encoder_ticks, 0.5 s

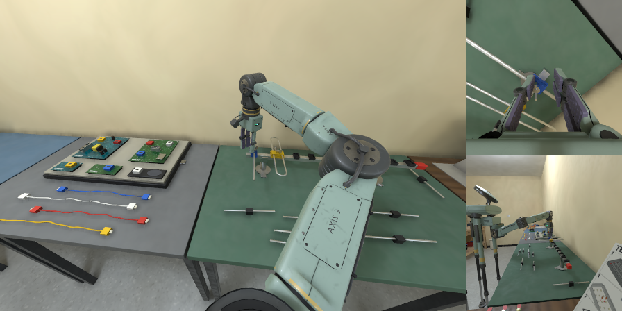R joints 32 108 -82 78 -74 102 -87, 789 89 128, 0 0 -100, 69 72 0, 35. Torso joints 607. Base. Camera 240 21 500, 77 19 -61, 24 -97 0
2415,3278,1119,2937,1208,3203,1055,35,607,0,0,2048

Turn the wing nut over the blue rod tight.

2348,3267,1103,2816,1182,3217,887,34,607,0,0,2048
